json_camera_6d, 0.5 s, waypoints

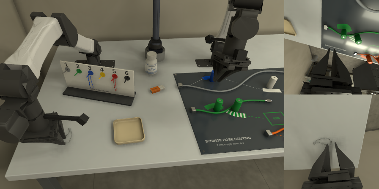R -250 142 644, -1 69 72, 14 71 -69, 20. L 248 -53 676, -11 91 39, 99 6 16, 12. Camera 566, 1 -74 -67
{"right": {"position": [-0.250, 0.142, 0.644], "rotation": [0.991, -0.090, 0.102, 0.136, 0.714, -0.687], "gripper": 0.020}, "left": {"position": [0.248, -0.053, 0.676], "rotation": [-0.121, -0.400, 0.909, 0.986, 0.057, 0.156], "gripper": 0.012}}

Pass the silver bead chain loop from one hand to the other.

{"right": {"position": [-0.246, 0.144, 0.645], "rotation": [0.991, -0.090, 0.103, 0.136, 0.713, -0.688], "gripper": 0.020}, "left": {"position": [0.248, -0.053, 0.676], "rotation": [-0.118, -0.398, 0.910, 0.987, 0.057, 0.153], "gripper": 0.012}}
